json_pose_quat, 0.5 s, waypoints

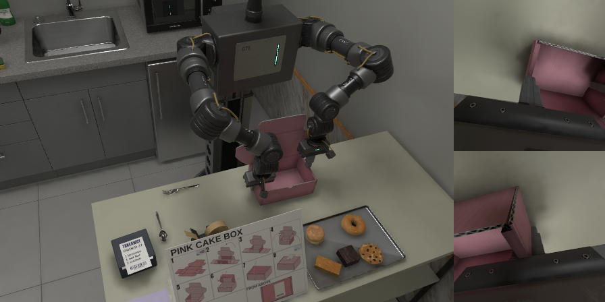R 453 -137 22, -28 3 -96, -9 -100 0, 9. L 479 80 98, 0 0 -100, -9 -100 0, 0. Base. Camera 1263 -662 1194, -63 31 -71, 39 92 5
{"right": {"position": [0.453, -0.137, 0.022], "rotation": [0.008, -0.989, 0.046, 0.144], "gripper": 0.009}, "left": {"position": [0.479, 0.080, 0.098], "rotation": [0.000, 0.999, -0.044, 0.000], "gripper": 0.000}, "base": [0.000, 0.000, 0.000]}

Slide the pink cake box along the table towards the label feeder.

{"right": {"position": [0.444, -0.196, 0.020], "rotation": [0.013, -0.985, 0.077, 0.151], "gripper": 0.000}, "left": {"position": [0.544, 0.040, 0.122], "rotation": [-0.005, 0.983, -0.182, 0.028], "gripper": 0.045}}
